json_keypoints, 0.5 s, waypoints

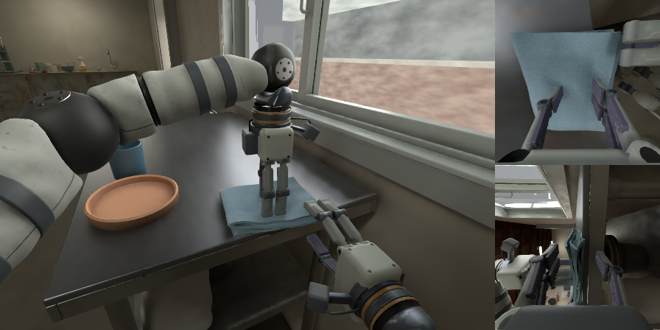R 496 33 10, 82 57 -3, -3 -2 -100, 64. L 515 129 34, 2 -1 -100, -84 -55 -1, 50. Head 21 25. Camera 143 33 284, 85 32 -43, 35 -94 0
{"right": {"points": [397.2, -35.3, 14.6, 496.8, 34.2, 52.2, 494.3, 32.6, -31.3]}, "left": {"points": [513.1, 130.3, 154.3, 485.9, 110.0, 33.9, 544.7, 148.6, 34.7]}, "head": [0.360, 0.441]}

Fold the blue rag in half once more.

{"right": {"points": [408.8, -26.0, 14.6, 507.6, 43.3, 32.2, 506.3, 42.5, -11.3]}, "left": {"points": [513.3, 130.2, 152.6, 486.0, 110.2, 32.2, 544.8, 148.6, 33.0]}}
